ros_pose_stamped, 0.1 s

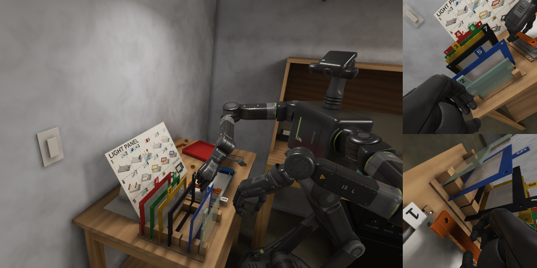R 515 0 50, 31 -19 -93, 50 87 -1, 9, tips 17 30 107, 18 62 108, 6 45 63, -10 43 56, -22 42 51. L 430 313 196, 0 1 -100, -88 48 1, 13, tips 15 -32 125, 21 -61 125, 4 -60 125, -12 -61 122, -27 -64 109. Base. Camera 682 832 656, -16 -91 -37, -99 15 6
right_pose: {position: {x: 0.5145, y: 0.0004, z: 0.0503}, orientation: {x: 0.253, y: 0.950, z: -0.051, w: 0.175}}
right_gripper: {position: 0.0090}
right_thumb: {thumb_x: 0.0170, thumb_y: 0.0298, thumb_z: 0.1068}
right_index: {index_x: 0.0177, index_y: 0.0624, index_z: 0.1080}
right_middle: {middle_x: 0.0064, middle_y: 0.0452, middle_z: 0.0626}
right_ring: {ring_x: -0.0103, ring_y: 0.0432, ring_z: 0.0561}
right_little: {little_x: -0.0219, little_y: 0.0418, little_z: 0.0509}
left_pose: {position: {x: 0.4303, y: 0.3134, z: 0.1956}, orientation: {x: 0.508, y: -0.861, z: -0.003, w: 0.000}}
left_gripper: {position: 0.0134}
left_thumb: {thumb_x: 0.0152, thumb_y: -0.0323, thumb_z: 0.1247}
left_index: {index_x: 0.0210, index_y: -0.0609, index_z: 0.1252}
left_middle: {middle_x: 0.0040, middle_y: -0.0605, middle_z: 0.1250}
left_ring: {ring_x: -0.0123, ring_y: -0.0613, ring_z: 0.1217}
left_little: {little_x: -0.0274, little_y: -0.0635, little_z: 0.1095}
base: {forward: 0.0000, left: 0.0000, turn_left: 0.000}

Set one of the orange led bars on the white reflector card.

right_pose: {position: {x: 0.5138, y: 0.0003, z: 0.0437}, orientation: {x: 0.253, y: 0.950, z: -0.051, w: 0.175}}
right_gripper: {position: 0.0000}
right_thumb: {thumb_x: 0.0171, thumb_y: 0.0388, thumb_z: 0.1020}
right_index: {index_x: 0.0197, index_y: 0.0514, index_z: 0.1021}
right_middle: {middle_x: 0.0064, middle_y: 0.0445, middle_z: 0.0627}
right_ring: {ring_x: -0.0104, ring_y: 0.0435, ring_z: 0.0560}
right_little: {little_x: -0.0214, little_y: 0.0412, little_z: 0.0510}
left_pose: {position: {x: 0.4304, y: 0.3136, z: 0.1955}, orientation: {x: 0.508, y: -0.861, z: -0.003, w: 0.000}}
left_gripper: {position: 0.0136}
left_index: {index_x: 0.0213, index_y: -0.0611, index_z: 0.1252}
left_middle: {middle_x: 0.0040, middle_y: -0.0598, middle_z: 0.1251}
left_ring: {ring_x: -0.0125, ring_y: -0.0612, ring_z: 0.1214}
base: {forward: 0.0000, left: 0.0001, turn_left: 0.000}
